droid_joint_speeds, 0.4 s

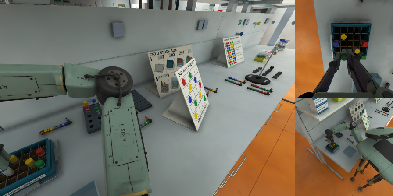R joints 14 114 -71 104 -61 101 82, 540 303 119, 0 -1 -100, 25 -97 0, 16. Torso joints 606. Base. Camera 238 -32 453, 76 -29 -57, -36 -93 0

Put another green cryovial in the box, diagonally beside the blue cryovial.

[0.00, -0.01, -0.02, 0.01, -0.02, -0.02, 0.00, 0.90, -0.001, 0.000, 0.000, 0.000]
